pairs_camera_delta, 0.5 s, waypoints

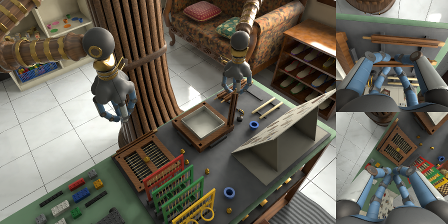R -161 12 869, 7 68 73, 51 61 -61, 13, tips 0 -16 179, 16 0 179, 0 16 179, -16 0 179. L 346 -107 1292, 11 73 68, 9 -69 72, 25, tips 0 23 178, 22 2 177, -3 -22 177, -23 -3 177. Base. Camera 973, -7 -68 -73

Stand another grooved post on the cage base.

R: position x=+0 y=+0 z=+0 thumb thumb_x=+0 thumb_y=+0 thumb_z=+0 index index_x=+0 index_y=+0 index_z=-1 middle middle_x=+0 middle_y=+0 middle_z=-1 ring ring_x=+0 ring_y=+0 ring_z=+0 | L: position x=-53 y=+17 z=-73 rotation rx=-19.1 ry=-7.0 rz=-16.7 grip=-15 thumb thumb_x=+0 thumb_y=-8 thumb_z=-4 index index_x=-11 index_y=-7 index_z=-5 middle middle_x=+8 middle_y=+11 middle_z=-6 ring ring_x=+12 ring_y=+8 ring_z=-6 | base forward=+0 left=+0 turn_left=+0.0
